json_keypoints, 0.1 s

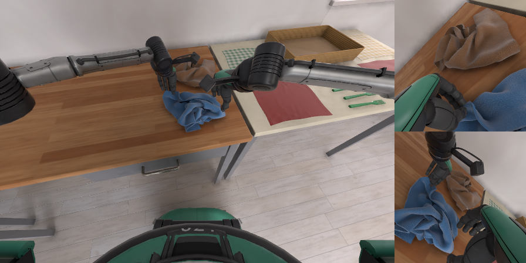R 479 -74 929, 8 2 -100, 96 29 8, 50, tips 15 15 125, 21 79 125, 4 79 125, -13 80 122, -28 82 110. L 617 101 846, -12 0 -99, -99 -11 12, 0, tips 15 -43 122, 19 -59 125, 4 -57 125, -13 -52 122, -28 -54 109. Base. Head 0 49. Camera 137 0 1267, 55 0 -84, 0 -100 0
{"right": {"points": [470.1, -75.6, 1048.2, 445.9, -83.7, 925.9, 512.6, -63.8, 931.3], "thumb": [14.9, 14.5, 124.6], "index": [21.2, 79.4, 125.4], "middle": [4.1, 79.3, 125.2], "ring": [-12.8, 79.9, 122.0], "little": [-27.7, 81.6, 109.6]}, "left": {"points": [631.0, 101.6, 964.7, 606.7, 100.2, 846.8, 626.5, 102.4, 844.4], "thumb": [15.0, -42.9, 122.1], "index": [19.3, -58.6, 125.3], "middle": [3.6, -57.4, 124.8], "ring": [-12.8, -52.1, 121.8], "little": [-28.1, -54.3, 109.4]}, "base": [0.0, 0.0, 0.000], "head": [-0.001, 0.850]}

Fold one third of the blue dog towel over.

{"right": {"points": [470.0, -75.5, 1048.1, 445.8, -83.6, 925.7, 512.6, -63.7, 931.2], "thumb": [14.9, 14.3, 124.6], "index": [21.2, 79.5, 125.4], "ring": [-12.8, 80.0, 122.0], "little": [-27.6, 81.1, 109.5]}, "left": {"points": [628.5, 104.7, 974.5, 606.3, 103.0, 856.1, 626.0, 105.4, 854.1], "thumb": [18.8, -67.9, 108.7], "index": [19.6, -39.5, 117.2], "middle": [4.3, -48.6, 120.8], "ring": [-12.8, -51.8, 121.7], "little": [-28.0, -54.2, 109.4]}, "base": [0.0, -0.1, 0.000], "head": [-0.003, 0.848]}
